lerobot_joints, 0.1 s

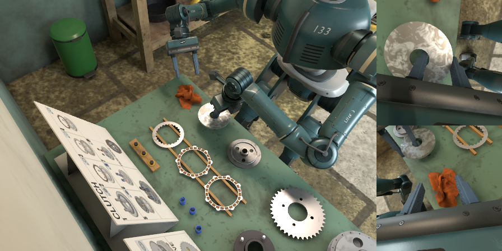R joints -4 52 14 128 -88 80 -35, 373 -238 97, 32 68 -66, 91 -43 0, 60. L joints 60 12 -67 106 -112 98 -17, 365 -56 41, -3 -25 -97, -98 18 -1, 42. Torso joints 311. Base. Camera 886 377 889, -38 -45 -81, -77 64 0
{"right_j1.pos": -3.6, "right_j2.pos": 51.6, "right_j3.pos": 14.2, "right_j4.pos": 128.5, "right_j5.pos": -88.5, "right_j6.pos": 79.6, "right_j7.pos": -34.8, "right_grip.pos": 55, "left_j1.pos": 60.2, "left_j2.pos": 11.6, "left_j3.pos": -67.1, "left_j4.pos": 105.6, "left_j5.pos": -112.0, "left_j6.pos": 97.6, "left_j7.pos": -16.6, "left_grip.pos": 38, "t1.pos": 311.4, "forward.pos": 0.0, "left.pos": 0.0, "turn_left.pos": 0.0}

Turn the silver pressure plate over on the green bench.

{"right_j1.pos": -3.3, "right_j2.pos": 50.9, "right_j3.pos": 14.0, "right_j4.pos": 128.1, "right_j5.pos": -87.6, "right_j6.pos": 79.3, "right_j7.pos": -33.2, "right_grip.pos": 75, "left_j1.pos": 60.7, "left_j2.pos": 11.6, "left_j3.pos": -65.7, "left_j4.pos": 105.9, "left_j5.pos": -110.4, "left_j6.pos": 98.2, "left_j7.pos": -16.0, "left_grip.pos": 30, "t1.pos": 311.4, "forward.pos": 0.0, "left.pos": 0.0, "turn_left.pos": 0.0}
